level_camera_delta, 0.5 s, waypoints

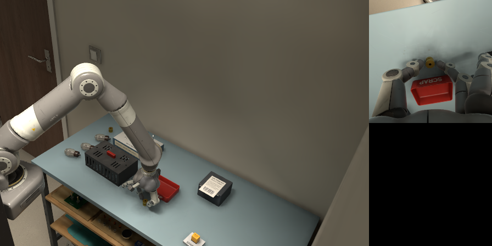R -57 1236 1132, -5 100 5, -69 -7 72, 30, tips 0 -28 176, 30 115 165, 0 25 178, -30 116 164. Base. Camera 1272, 5 58 81, 100 -9 0

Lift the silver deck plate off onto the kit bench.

R495426529500512500501t500500500i500510491r500509493 B500500500
